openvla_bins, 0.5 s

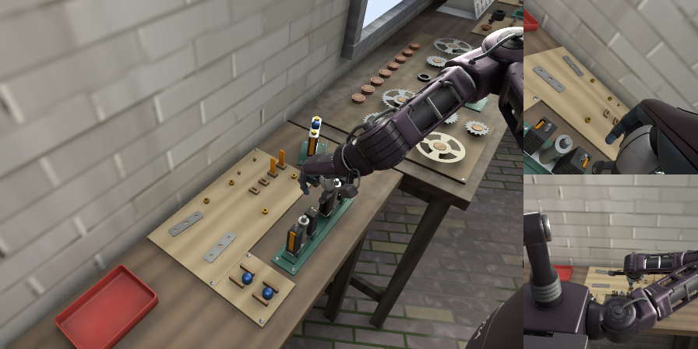R 105 41 730, 0 70 72, -78 -45 44, 13, tips 12 21 105, 12 57 105, 5 37 62, -8 34 55, -18 33 50. Base. Camera 1536, 1 -71 -70

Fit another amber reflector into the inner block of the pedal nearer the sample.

91 74 195 126 128 128 43 128 128 128 128 128 128 128 128 128 128 128 128 128 128 128 128 128 128
